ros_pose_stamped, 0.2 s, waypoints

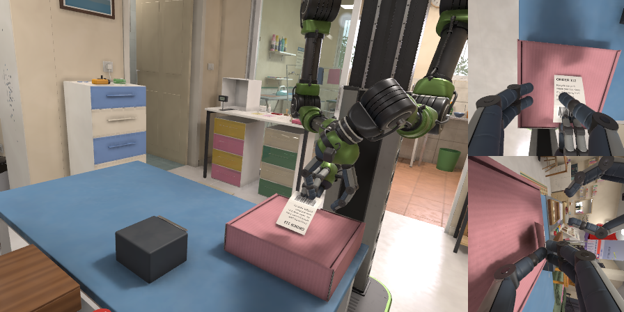R 528 4 889, 95 0 -31, 31 0 95, 0, tips 0 -6 145, 12 7 147, -12 8 146. L 606 67 929, 4 -6 -100, 0 -100 6, 39, tips 0 29 145, 12 -28 147, -12 -27 146. Base. Camera 1237 244 1188, -79 -54 -28, -58 81 8
right_pose: {position: {x: 0.5285, y: 0.0042, z: 0.8887}, orientation: {x: 0.575, y: 0.571, z: 0.414, w: 0.415}}
right_gripper: {position: 0.0000}
right_thumb: {thumb_x: 0.0000, thumb_y: -0.0063, thumb_z: 0.1452}
right_index: {index_x: 0.0115, index_y: 0.0069, index_z: 0.1467}
right_middle: {middle_x: -0.0115, middle_y: 0.0076, middle_z: 0.1464}
left_pose: {position: {x: 0.6059, y: 0.0665, z: 0.9293}, orientation: {x: 0.999, y: -0.002, z: 0.020, w: 0.028}}
left_gripper: {position: 0.0391}
left_thumb: {thumb_x: 0.0000, thumb_y: 0.0287, thumb_z: 0.1451}
left_index: {index_x: 0.0115, index_y: -0.0278, index_z: 0.1466}
left_middle: {middle_x: -0.0115, middle_y: -0.0272, middle_z: 0.1465}
base: {forward: 0.0000, left: 0.0000, turn_left: 0.000}

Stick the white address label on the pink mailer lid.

right_pose: {position: {x: 0.5257, y: 0.0047, z: 0.8727}, orientation: {x: 0.592, y: 0.589, z: 0.387, w: 0.390}}
right_thumb: {thumb_x: 0.0000, thumb_y: -0.0005, thumb_z: 0.1428}
right_index: {index_x: 0.0115, index_y: 0.0010, index_z: 0.1443}
right_middle: {middle_x: -0.0115, middle_y: 0.0037, middle_z: 0.1448}
left_pose: {position: {x: 0.6050, y: 0.0165, z: 0.8993}, orientation: {x: 1.000, y: -0.001, z: 0.012, w: 0.014}}
left_gripper: {position: 0.0393}
left_thumb: {thumb_x: 0.0000, thumb_y: 0.0288, thumb_z: 0.1450}
left_index: {index_x: 0.0115, index_y: -0.0276, index_z: 0.1466}
left_middle: {middle_x: -0.0115, middle_y: -0.0266, middle_z: 0.1465}
base: {forward: 0.0001, left: 0.0005, turn_left: 0.000}
